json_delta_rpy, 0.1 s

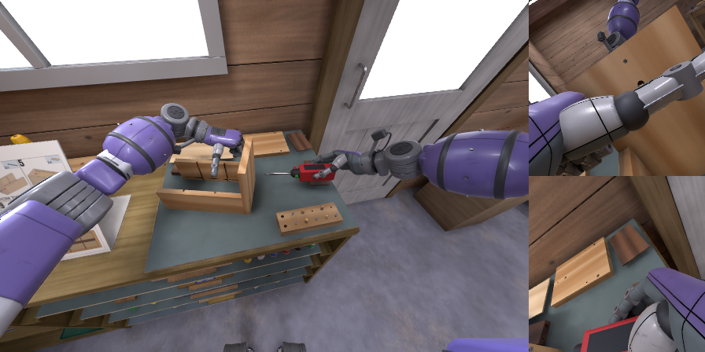R 540 -155 100, -9 89 -44, 91 -11 -41, 36, tips 1 19 123, 21 68 125, 5 73 125, -12 78 122. L 569 69 102, -1 -41 -91, 2 91 -41, 7, tips 123 -19 41, 21 -42 63, 6 -40 64, -10 -38 59. Base. Head 0 49. Camera 161 0 500, 66 0 -75, 0 -100 0

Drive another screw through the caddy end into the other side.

{"right": {"position": {"x": -5.5, "y": 0.4, "z": 2.3}, "grip": 0.22}}
